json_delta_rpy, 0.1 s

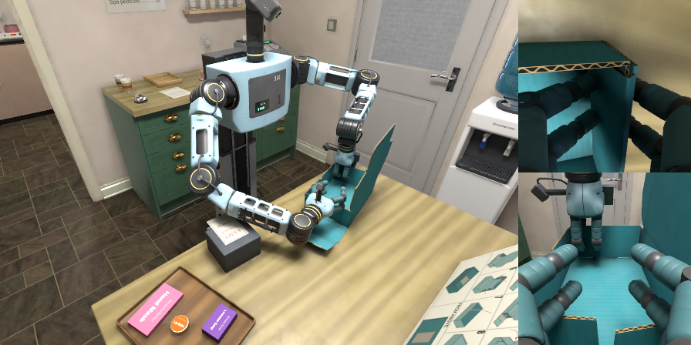R 462 -64 96, -14 99 -3, 99 14 1, 43, tips 18 -30 131, 19 29 131, -19 30 131, -19 -29 131. L 402 130 39, -3 23 -97, -13 96 23, 10, tips 19 14 129, 19 -12 127, -19 -12 127, -19 14 129. Base. Camera 812 -764 663, -58 60 -55, 72 70 -1

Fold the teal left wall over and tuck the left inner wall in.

{"left": {"position": {"x": -0.4, "y": 0.0, "z": -0.8}, "middle": {"middle_x": 0.0, "middle_y": -1.0, "middle_z": 1.0}}}
